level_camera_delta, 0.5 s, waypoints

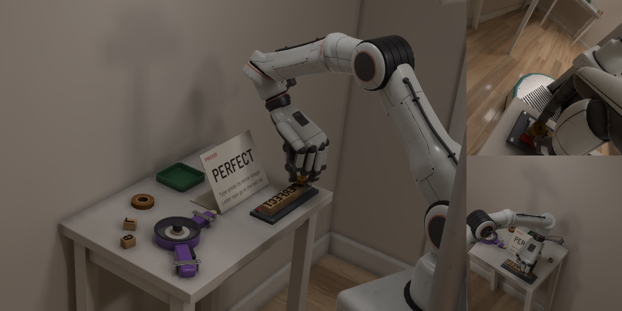R 232 944 1715, -1 100 -1, 79 0 -61, 8, tips 14 45 176, 22 85 177, 10 64 99, -14 59 88, -31 57 80. Camera 993, 3 46 89, 100 -6 0

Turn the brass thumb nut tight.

R501499502500501500502t491500500i516500500m500500499r500500500l500500500
